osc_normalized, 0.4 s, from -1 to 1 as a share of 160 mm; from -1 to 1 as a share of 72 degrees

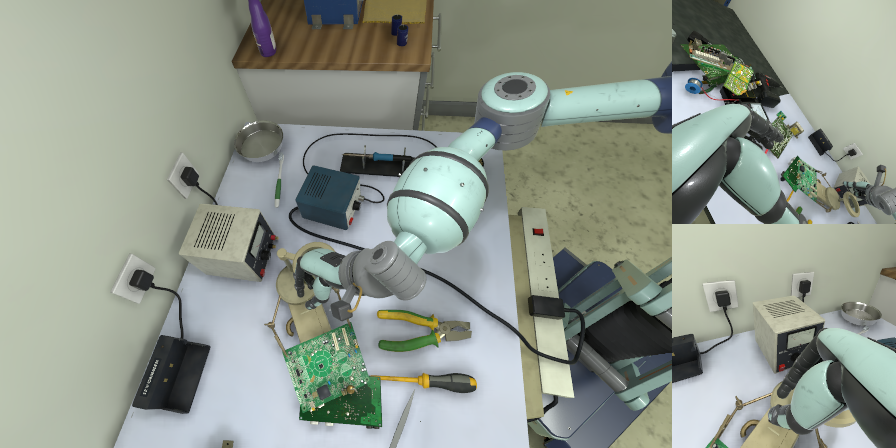R 715 -480 169, 49 2 -87, 4 -100 0, 4, tips 15 33 125, 16 60 125, 6 44 75, -10 41 66. L 544 55 363, 1 -96 -29, -96 -9 28, 96, tips 15 12 123, 21 -106 124, 4 -106 125, -13 -107 122. Camera 717 -281 734, -20 -44 -87, -81 58 -10

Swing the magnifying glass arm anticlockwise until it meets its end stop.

[-0.123, -0.052, -0.185, 0.000, 0.000, 0.000, 0.92, 0.000, 0.000, 0.000, 0.000, 0.000, 0.000, 0.000, 0.000, 0.000, 0.000, 0.000, 0.000, 0.001, 0.000, 0.000, 0.000, 0.000, 0.000, -1.00, 0.000, 0.000, 0.000, 0.000, 0.000, 0.000, 0.000, 0.000, 0.000, 0.000, 0.000, 0.000]
